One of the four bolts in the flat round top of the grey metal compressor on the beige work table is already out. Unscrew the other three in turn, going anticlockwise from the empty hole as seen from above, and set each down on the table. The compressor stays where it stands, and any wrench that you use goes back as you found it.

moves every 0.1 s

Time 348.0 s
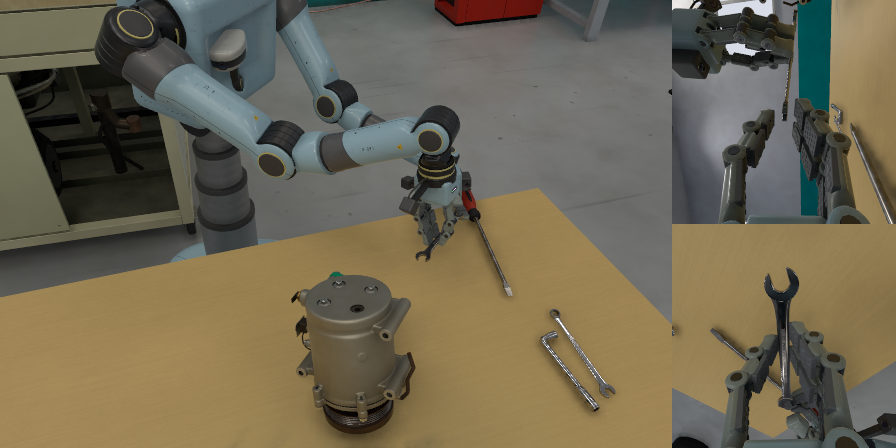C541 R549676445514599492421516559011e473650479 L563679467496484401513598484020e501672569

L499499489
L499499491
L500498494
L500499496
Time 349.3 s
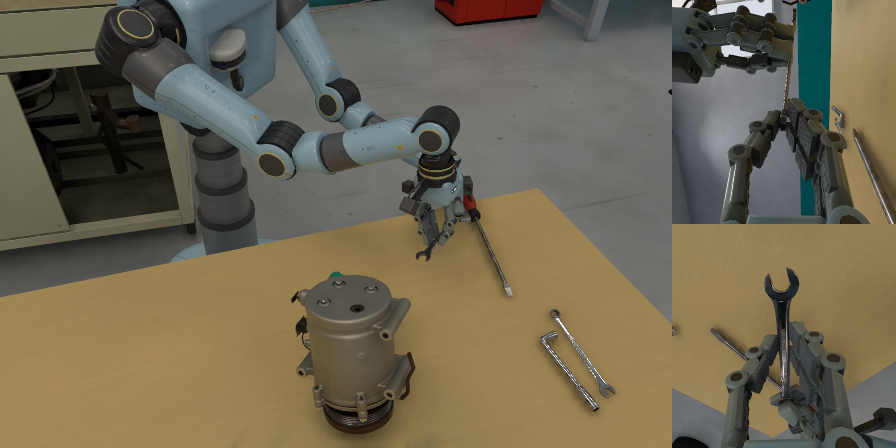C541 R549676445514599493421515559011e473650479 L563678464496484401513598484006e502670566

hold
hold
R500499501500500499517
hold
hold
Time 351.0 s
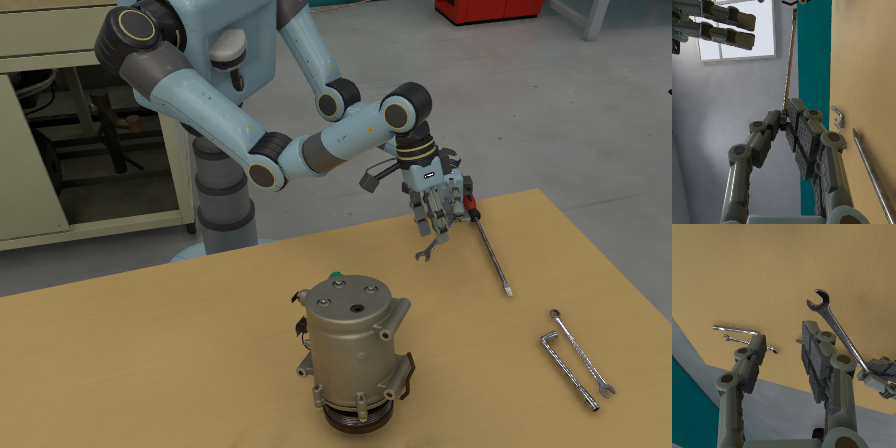C541 R544658428532590471485535592041e469654475 L563678464496485401513598484006e502670566

R484472472499536479500
R483472474500535478500
R481470475500534477500
R479474476501534477500
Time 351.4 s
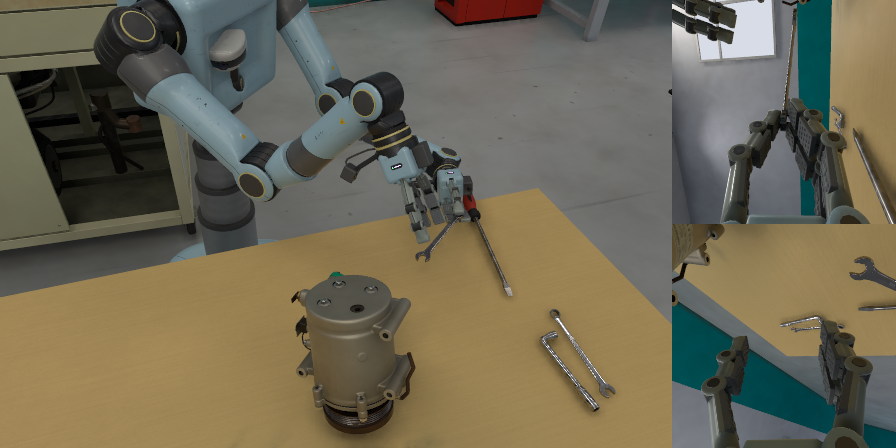C541 R536647418540579454540531586066e465658472 L563678464496485401513598484006e502670566

R477477475503534479500
R475484473505536481500
R474492470506537485500
R473499469507538487500
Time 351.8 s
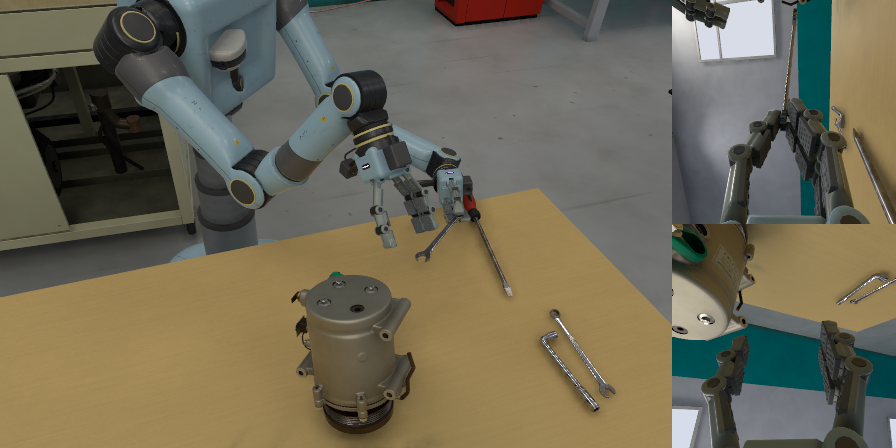C541 R527641407532573440582510557066e462660468 L563678464496485401513598484006e502670566

R473500469507539488500
R471500470505539487500
R471498471503539487500
R470498472502538486500
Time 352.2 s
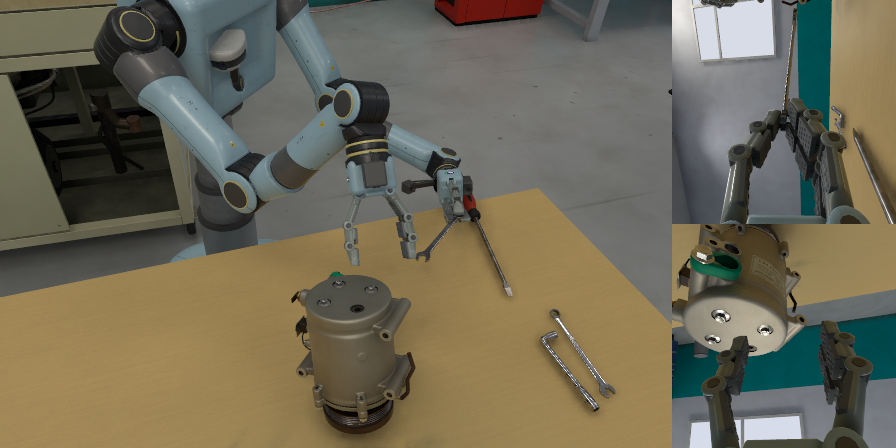C541 R515641395512574434599490507066e460657461 L563678464496485401513598484006e502670566

R469496473500538486500
R468495475499538485500
R468494477497539485500
R474494482497531488500
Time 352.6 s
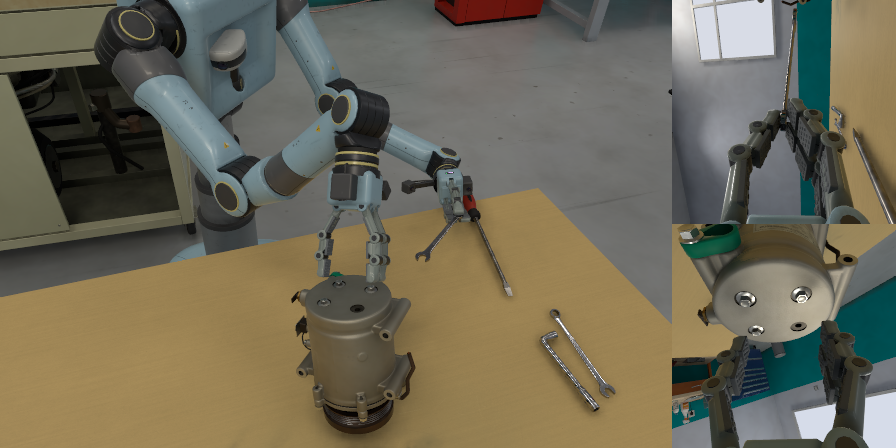C541 R503640385491573432585470457066e458654454 L563678464496485401513598484006e502670566

R486497491498516494500
hold
hold
hold
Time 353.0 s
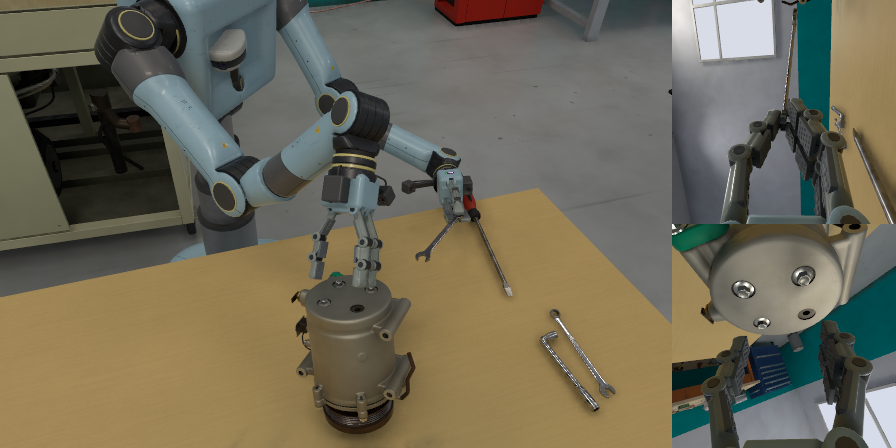C541 R501639383488572432581467451066e457653453 L563678464496485401513598484006e502670566

R502507502
R504514503500499501500
R504516502
R502512499
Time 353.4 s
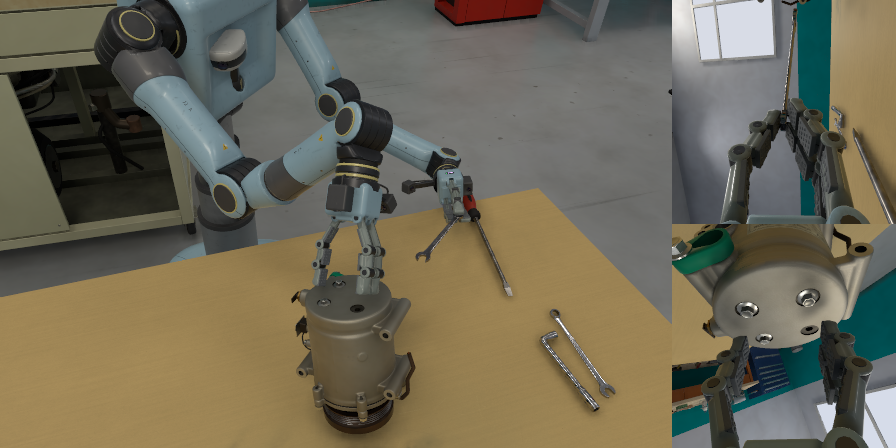C541 R502644384488572432582468452066e457655454 L563678464496485401513598484006e502670566

R500509498
R500508498
R501507498
R501510497
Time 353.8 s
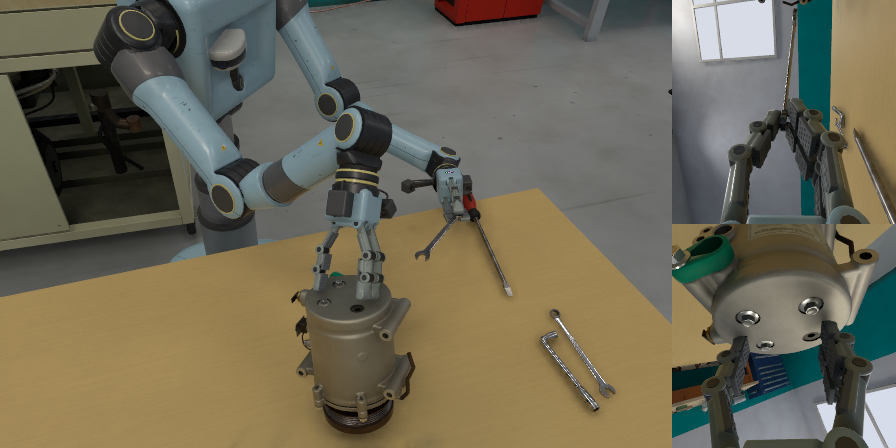C541 R502646384488572431581468452066e456656455 L563678464496484401513598484006e502670566

R502511497500495502500
R503511497499490503500
R503510497499486504500
R503510496499484505500
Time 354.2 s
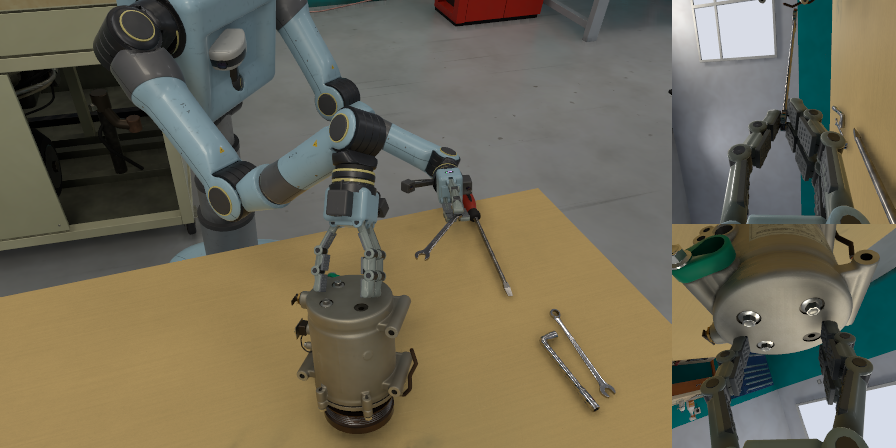C541 R503646384493570429587470461067e454658455 L563678464496484401513598484006e502670566

R503510496499482505500 L499495499
R504510496498481506500 L498490500
R504510496498480506500 L497488501
R505510496498478507500 L497488501
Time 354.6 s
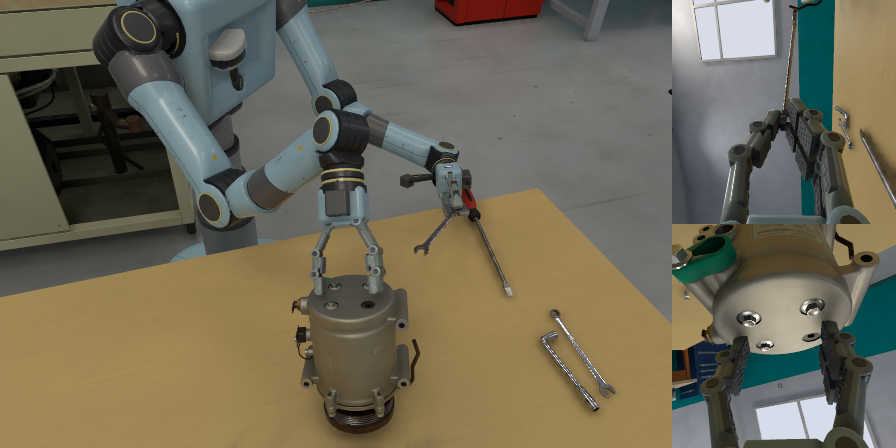C541 R504646384507567426597477488067e450662454 L562674465496485401513598484006e500671567

R505510496499477507500 L497488500
R505510496499476508500 L497488500
R506510496498474508500 L498490501500503501500
R506510496498473508500 L498492502501506501500
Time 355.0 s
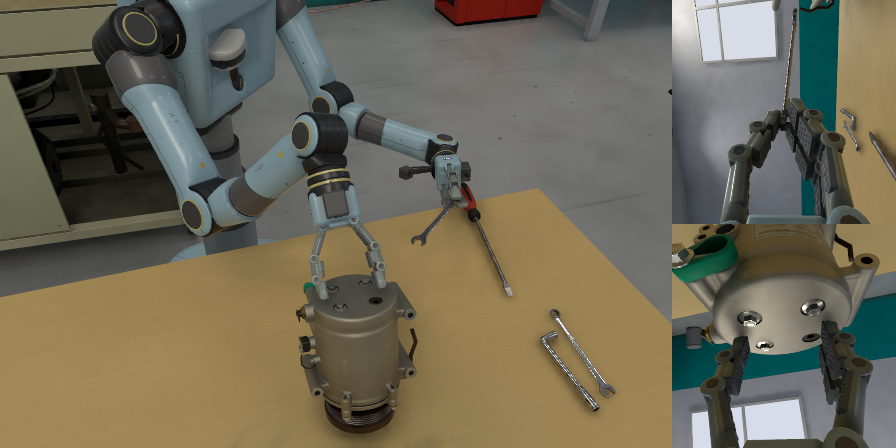C541 R505645384521566428598487517067e442664451 L561670466495485401512598484006e498673567

R506510497498473508500 L499493502501508502500
R506510497499473509500 L499494503502508502500
R507510498499472509500 L499494503502508502500
R506511498499471509500 L499494503502508502500
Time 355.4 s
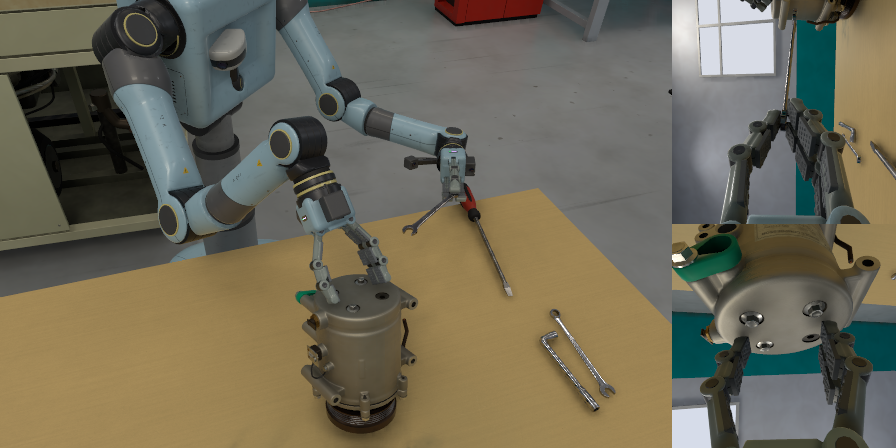C541 R507645384540568438583501555066e433663444 L560667468484487402508599485006e503670568

R506511499499471509500 L499493502501508502500
R505511499499471510500 L500494503502508502500
R505511500499472510500 L500494503502508502500
R505511500500472510500 L500494503502508502500
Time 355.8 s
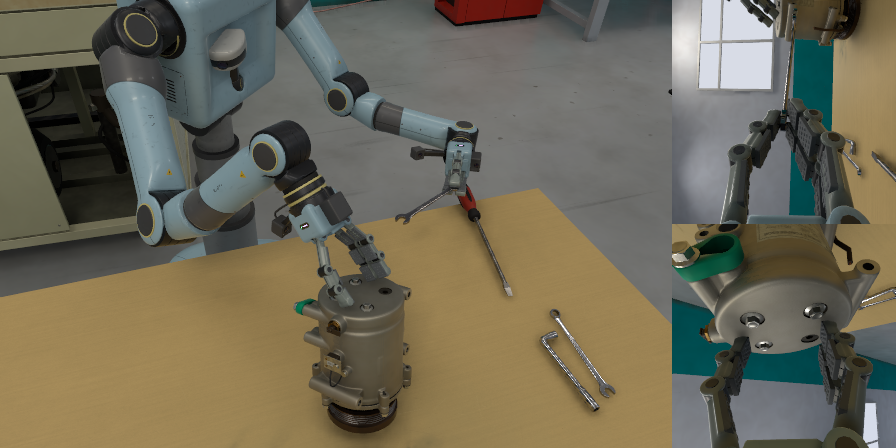C541 R509645385552572454555513582066e426659437 L560665470473489404504599487006e508666568

R504512501500473510500 L498493503501508502500
R504512501500473510500 L499493503502508502500
R504512501500474509500 L499494504502508502500
R503512501500475509500 L500493504502508502500
